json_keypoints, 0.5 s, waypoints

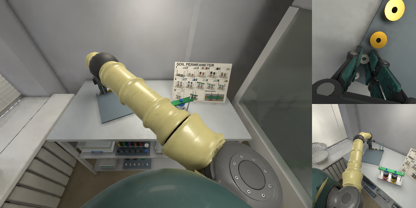R 1027 -218 35, 0 0 -100, -100 5 0, 17. Head -39 45. Camera 113 -51 706, 55 -44 -71, -63 -78 0
{"arm": {"points": [1026.6, -218.1, 155.1, 1045.6, -218.6, 35.2, 1008.6, -216.9, 35.1]}, "head": [-0.677, 0.792]}

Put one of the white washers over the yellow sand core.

{"arm": {"points": [985.5, -230.4, 192.2, 996.4, -230.5, 72.3, 976.4, -229.6, 72.1]}, "head": [-0.675, 0.791]}
